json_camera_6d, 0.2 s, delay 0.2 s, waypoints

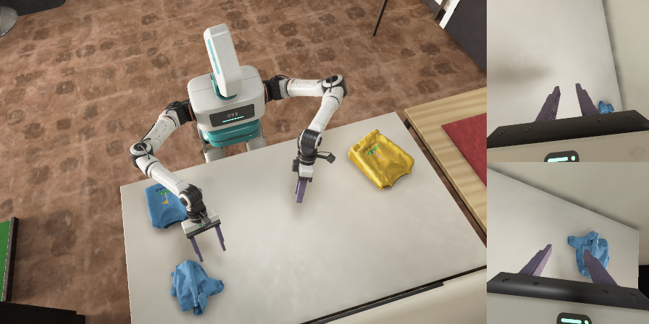R -119 342 1174, 23 87 44, -90 36 -25, 81. L 218 132 1220, -6 82 57, -9 56 -82, 40. Base. Camera 1344, -7 -49 -87
{"right": {"position": [-0.119, 0.342, 1.174], "rotation": [0.379, 0.336, -0.862, -0.897, 0.364, -0.253], "gripper": 0.081}, "left": {"position": [0.218, 0.132, 1.220], "rotation": [0.994, 0.102, -0.044, -0.094, 0.560, -0.823], "gripper": 0.040}, "base": [0.000, 0.000, 0.000]}

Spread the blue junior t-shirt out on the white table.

{"right": {"position": [-0.147, 0.369, 1.168], "rotation": [0.270, 0.363, -0.891, -0.937, 0.314, -0.156], "gripper": 0.084}, "left": {"position": [0.218, 0.133, 1.219], "rotation": [0.994, 0.102, -0.044, -0.094, 0.560, -0.823], "gripper": 0.040}, "base": [-0.001, 0.000, 0.000]}
